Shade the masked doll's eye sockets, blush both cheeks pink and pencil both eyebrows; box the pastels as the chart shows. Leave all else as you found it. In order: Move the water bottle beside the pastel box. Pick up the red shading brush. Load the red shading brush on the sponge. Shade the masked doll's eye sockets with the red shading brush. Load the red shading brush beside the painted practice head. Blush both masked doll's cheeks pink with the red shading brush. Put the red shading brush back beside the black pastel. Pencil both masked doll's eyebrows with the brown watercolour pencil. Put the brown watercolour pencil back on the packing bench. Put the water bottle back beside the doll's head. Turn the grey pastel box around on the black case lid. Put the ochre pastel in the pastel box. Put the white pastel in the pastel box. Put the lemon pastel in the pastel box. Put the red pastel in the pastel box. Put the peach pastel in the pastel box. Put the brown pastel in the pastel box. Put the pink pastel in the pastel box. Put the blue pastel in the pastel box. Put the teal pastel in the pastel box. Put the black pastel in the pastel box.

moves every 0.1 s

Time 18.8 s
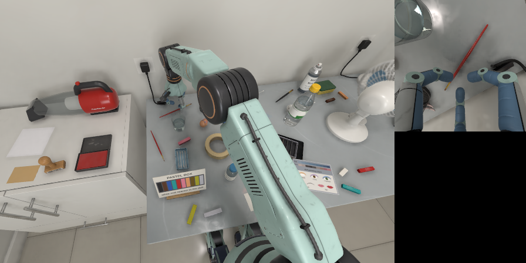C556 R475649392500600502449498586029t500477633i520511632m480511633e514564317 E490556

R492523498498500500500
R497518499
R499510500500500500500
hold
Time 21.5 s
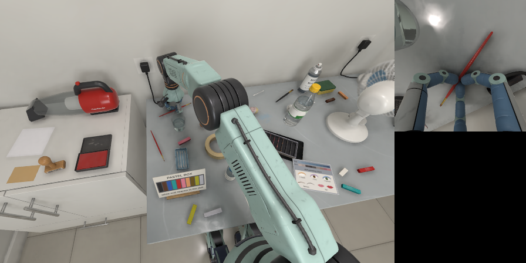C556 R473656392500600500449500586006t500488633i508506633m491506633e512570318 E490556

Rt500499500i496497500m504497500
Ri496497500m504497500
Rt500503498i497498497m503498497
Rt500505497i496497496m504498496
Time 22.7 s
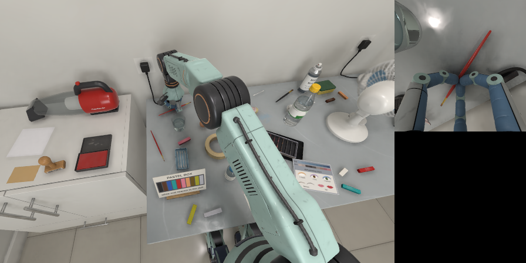C556 R473654392499600499453500588003t500488633i506504633m493505633e513569318 E490556

R500499500498510503500
R501499501498512504500
R501499501499512504500
R500499500499511503500
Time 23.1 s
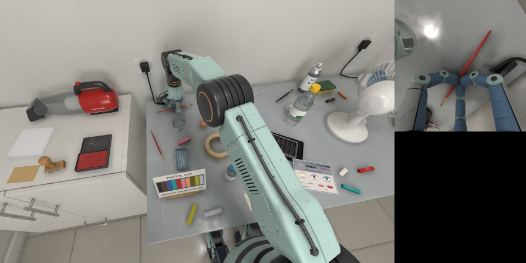C556 R473654392493600498469500595003t500488633i506504633m493505633e514568318 E490556

R500499500498507504500
R500500500498504506500
R501500500498501508500
R502500500497500510500
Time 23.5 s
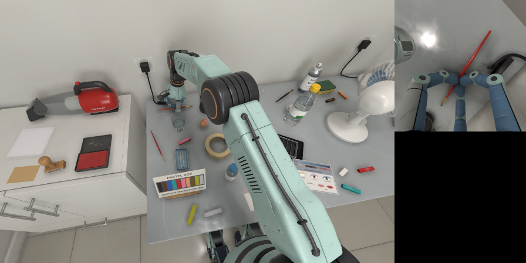C556 R473653392483598495473500596003t500488633i506504633m493505633e517566319 E490556

R502500501496500513500
R501501501496500514500
R501500500496500514500
R501500500497500512500
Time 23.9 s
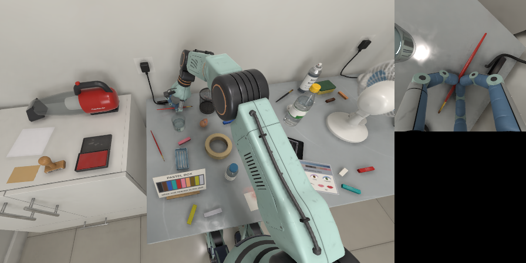C556 R473653392466594490474500596002t500488633i506505633m494504633e523566321 E490556

R501500500498500509500
R501501500498500506500
Rt500505497i494495495m505496496
hold
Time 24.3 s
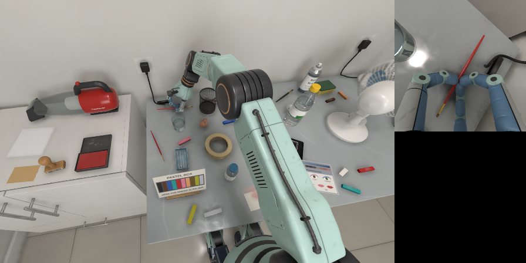C556 R473653392458590488473500596002t500488633i506505634m494504632e525567322 E490556

Rt500506497i493495494m507496495
Rt500507496i492494493m507495494
hold
Rt500507495i491493491m509494493
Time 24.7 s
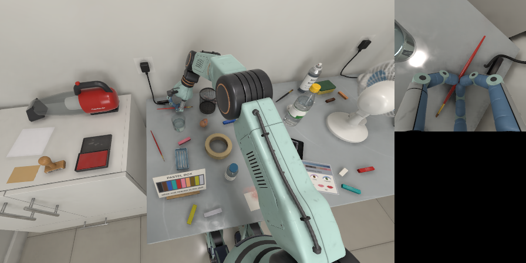C556 R473653392458590488473500596002t500488633i506505633m494504632e525567322 E490556

hold
Rt500508495i490492490m510494492
R500500500500500501500
R500500500499500502500t500509494i489491489m511493490
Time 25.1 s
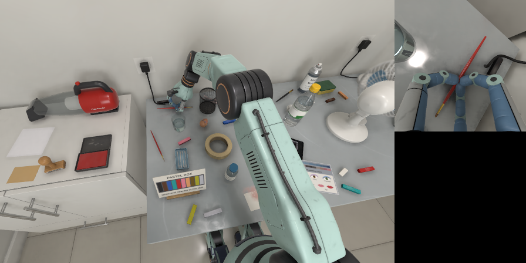C556 R473653392457590488473500596002t500488632i505505633m494504632e525567322 E490556

R500500501499500504500
R501501501499500505500t500510493i487491488m513492489
R501501500499500506500
R500501500499500505500t500511493i486490487m514492488
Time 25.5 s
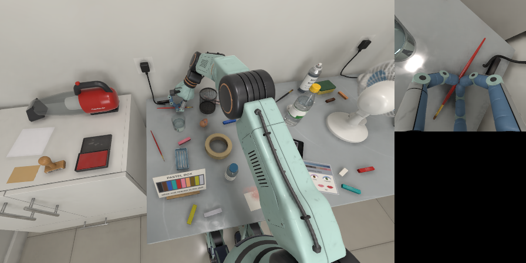C556 R473653392451586486473500596001t500488632i505505633m493504632e527568323 E490556

R500501500499500504500
Rt500512492i486490486m515491487
Ri485489485m516491486
Rt500513491i485489484m516490485
hold
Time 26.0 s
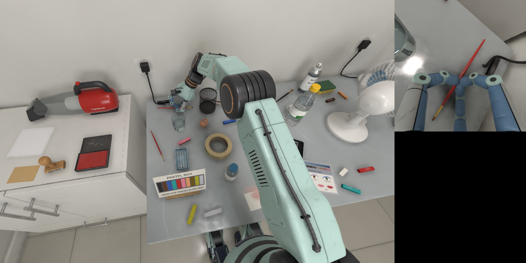C556 R473653392449585486473500596001t500488632i504505633m493504632e528568323 E490556

hold
R500489500
R500477500
R500464499
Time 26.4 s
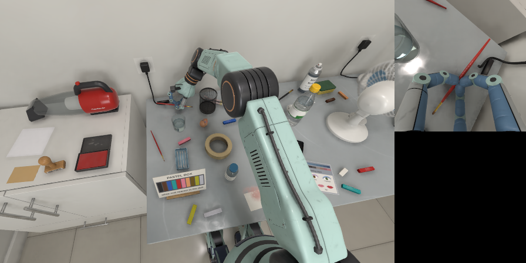C556 R473647392449585486473500596001t500489632i504505633m493504632e528566322 E490556

R501454499m517491485
R501446499
R502445497
R505446490
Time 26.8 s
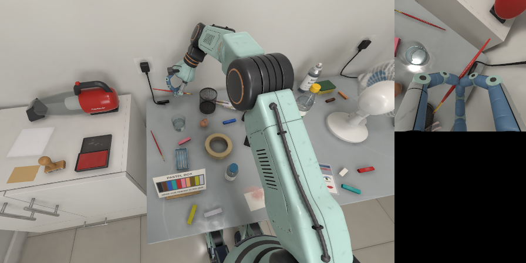C556 R474624390449585486473500596001t500489632i504505633m493504632e529555318 E490556

R511453480
R518470466
R523486454
R525496449
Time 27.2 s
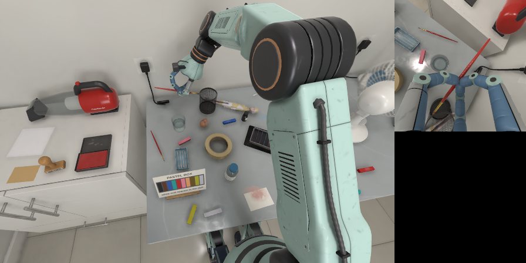C556 R482613374448585487474499596001t500489632i504505633m493504632e535535306 E490556

R526499449
R527500448
R526500450
R520500461
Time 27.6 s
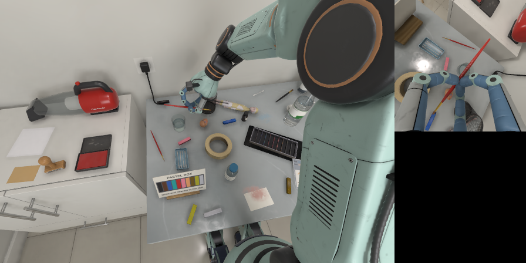C556 R493613353448584487474499597001t500489632i504505633m493504632e541519289 E490556

R512501477
R496502509
R482505535
R480516539
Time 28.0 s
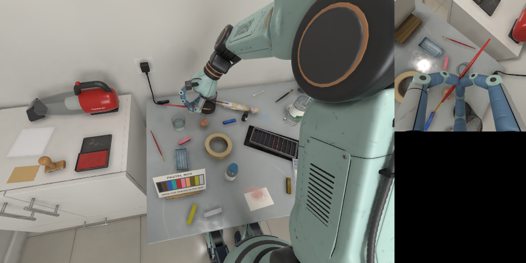C556 R490614358449585486473500596001t500489632i504505633m493504632e541520290 E490556

R485525529
R492525514
R497520504
R500511500
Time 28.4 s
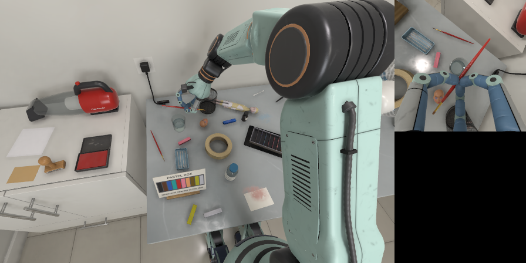C556 R487624364449585486473500596001t500489632i504505633m493504632e538528300 E490556

R500504500
hold
hold
hold
B500497500
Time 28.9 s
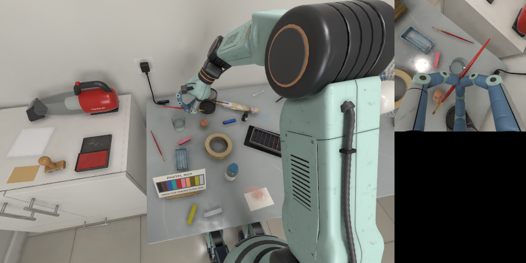C556 R487624364449585486473500596001t500489632i504505633m493504632e538528300 E490556

B500493500
B500488500
B500482500
B500477500
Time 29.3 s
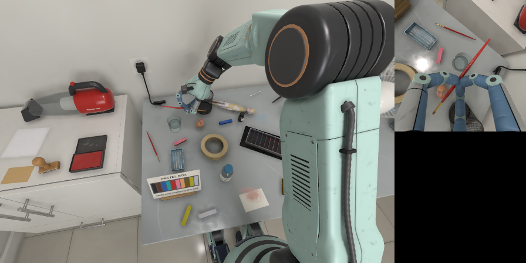C556 R487624364449585486473500596001t500489632i504505633m493504632e538528300 E490556

B500474501
B500471501
B499468501
B499466500
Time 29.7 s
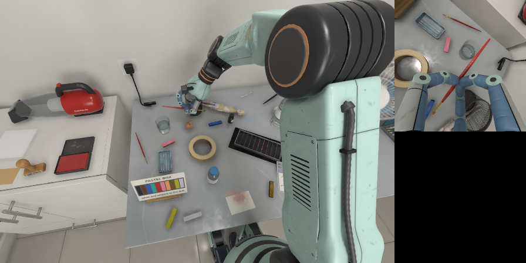C556 R487624364449585486473500596001t500489632i504505633m493504632e536528300 E490556

B500464500
B500463500
B500464501
B500464501
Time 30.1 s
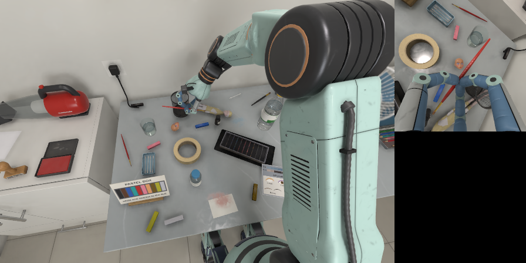C556 R487624364449585486473500596001t500489632i504505633m493504632e536528300 E490556

B500465501
B499468500
B499471500
B500475500
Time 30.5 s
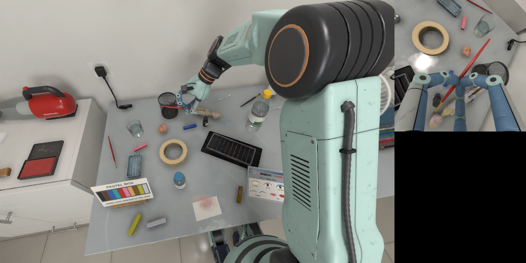C556 R487624364449585486473500596001t500489632i504505633m493504632e537528300 E490556

B500479501
B500484500
B500489500
B500494500
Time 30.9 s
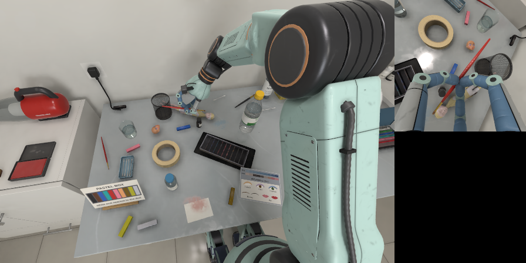C556 R487624364449585486473500596001t500489632i504505633m493504632e537528300 E490556

hold
hold
hold
hold
hold
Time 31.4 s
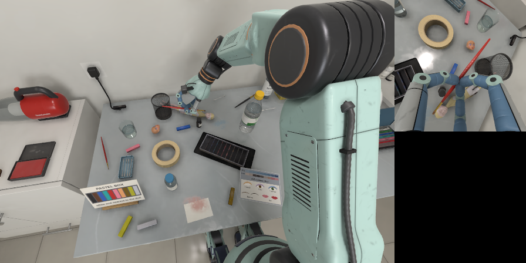C556 R487624364449585486473500596001t500489632i504505633m493504632e538528300 E490556

R505490502502497499500
R512478504505493497500
R519465506508489496500
R523456507510486495500
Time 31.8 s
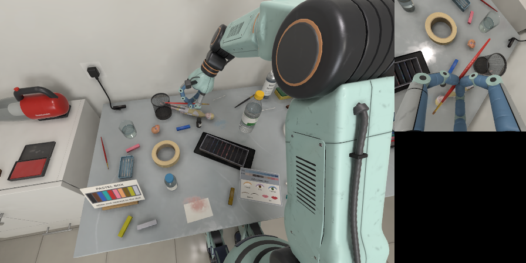C556 R492616365453587487464495593001t500489632i504505633m493504632e539525297 E490556

R526450508511483494500
R527450510511482493500
R532455515512479492500
R536464519512477491500
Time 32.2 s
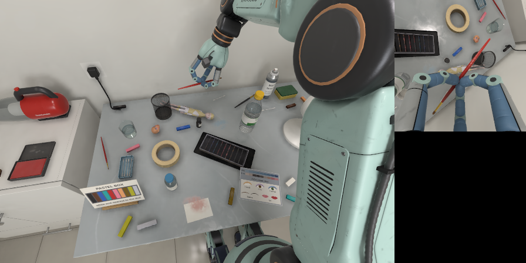C556 R505595370465593492439484578001t500489632i504505633m493504632e542520292 E490556

R539480524512474489500
R540492529511472488500
R542498532510471487500
R544501533510470486500
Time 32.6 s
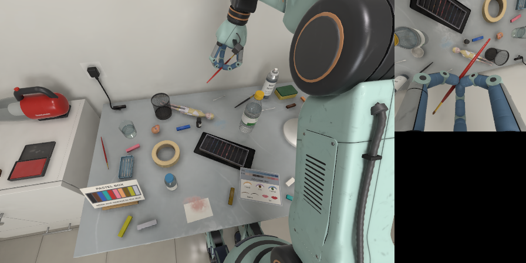C556 R523589382484599498411487544001t500489632i504505633m493504632e544525297 E490556

R543501532508470486500
R544501533506469486500
R543502531504470485500
R544502529504470484500
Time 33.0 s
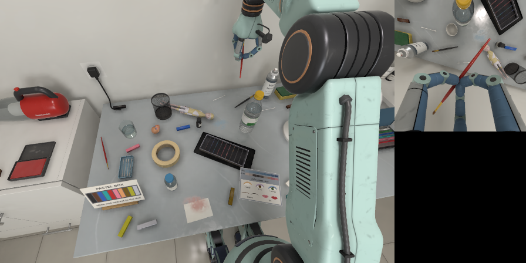C556 R543589396505600504400505500001t500489632i504505633m493504632e546534307 E490556

R545502524502470484500
R546502519500470483500
R543502514498471483500
R540501510497471483500
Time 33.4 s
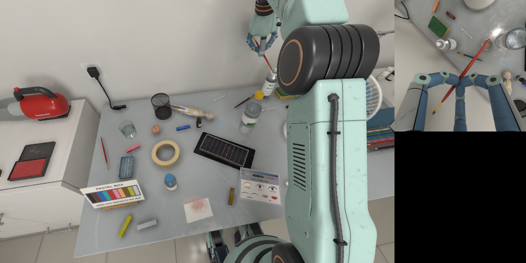C556 R563589404526596511414528457001t500489632i504505633m493504632e549539311 E490556

R539502506496471482500
R540502503494472481500
R540501500492473480500
R541501498491473480500
